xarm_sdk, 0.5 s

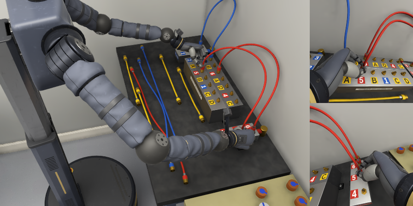R 640 -369 944, 45 63 -63, 81 -58 1, 0, tips 19 36 125, 16 56 126, 7 45 63, -10 43 56, -22 42 51. L 678 23 983, 10 -76 -65, -99 -8 -6, 0, tips 18 -37 124, 16 -58 125, 6 -45 63, -10 -43 56, -22 -42 51. Base. Camera 8 -914 1888, 28 63 -72, 91 -41 0
right.set_servo_cartesian([639.8, -368.6, 943.9, 179.5, -50.8, 54.7])
right.set_gripper_position(0)
right.move_thumb(18.6, 35.6, 124.5)
right.move_index(15.9, 56.0, 126.0)
right.move_middle(6.6, 44.8, 63.1)
right.move_ring(-10.4, 43.3, 55.9)
right.move_little(-22.1, 41.5, 51.1)
left.set_servo_cartesian([678.4, 23.3, 983.3, -174.9, -49.4, -89.1])
left.set_gripper_position(0)
left.move_thumb(18.3, -36.9, 124.1)
left.move_index(16.4, -57.6, 125.3)
left.move_middle(6.4, -44.8, 63.2)
left.move_ring(-10.0, -43.1, 56.0)
left.move_little(-21.9, -42.1, 50.9)
base.move(0.0, 0.0, 0.0)

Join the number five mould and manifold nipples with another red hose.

right.set_servo_cartesian([638.3, -368.1, 944.2, 181.5, -49.4, 53.5])
right.move_thumb(15.8, 43.1, 122.1)
right.move_index(17.4, 49.2, 123.1)
right.move_middle(6.6, 44.3, 67.6)
right.move_ring(-10.4, 42.4, 58.4)
right.move_little(-21.6, 41.0, 53.1)
left.set_servo_cartesian([678.5, 23.9, 983.3, -177.6, -48.1, -87.3])
left.move_thumb(15.6, -41.2, 122.2)
left.move_index(16.7, -53.1, 123.3)
left.move_middle(6.4, -43.3, 66.2)
left.move_ring(-10.0, -42.6, 59.0)
left.move_little(-21.4, -40.6, 53.9)
